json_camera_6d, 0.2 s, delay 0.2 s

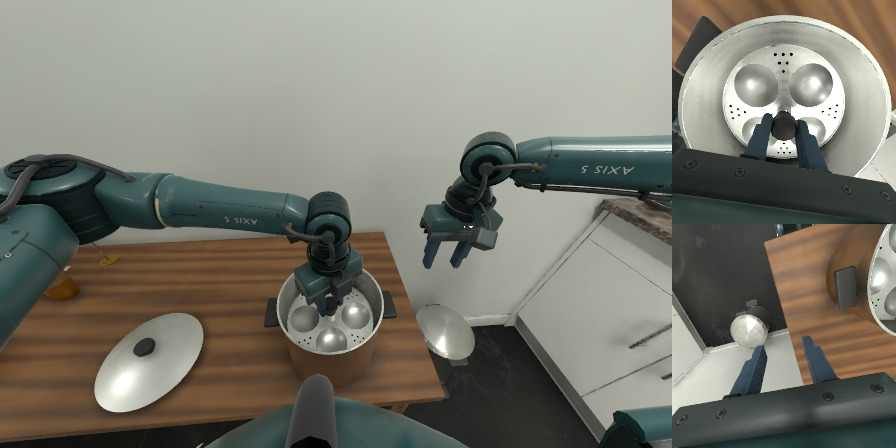R 208 73 441, -1 78 62, -100 1 -3, 46. L -11 157 441, 0 79 62, 82 -35 45, 30. Base. Camera 551, 0 -79 -62
{"right": {"position": [0.208, 0.073, 0.441], "rotation": [0.035, 0.621, -0.783, -0.999, 0.015, -0.033], "gripper": 0.046}, "left": {"position": [-0.011, 0.157, 0.441], "rotation": [-0.575, -0.505, 0.644, 0.818, -0.354, 0.453], "gripper": 0.030}, "base": [0.000, 0.000, 0.000]}

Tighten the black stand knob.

{"right": {"position": [0.208, 0.073, 0.441], "rotation": [0.035, 0.621, -0.783, -0.999, 0.015, -0.032], "gripper": 0.046}, "left": {"position": [-0.012, 0.157, 0.441], "rotation": [0.225, -0.601, 0.767, 0.974, 0.139, -0.176], "gripper": 0.000}, "base": [0.000, 0.000, 0.000]}
